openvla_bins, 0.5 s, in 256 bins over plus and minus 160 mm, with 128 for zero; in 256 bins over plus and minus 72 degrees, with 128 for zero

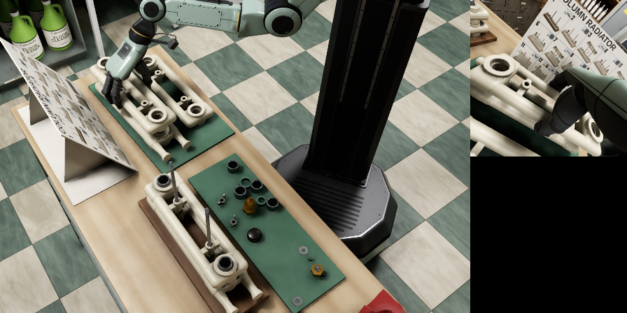R -298 -182 1446, 0 61 79, -77 51 -39, 81, tips 20 6 149, 30 107 150, 8 105 150, -14 51 68. Base. Camera 1126, 0 -61 -79

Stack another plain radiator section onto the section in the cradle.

128 128 127 128 128 128 146 128 128 128 128 128 128 128 128 128 128 128 128 128 128 128
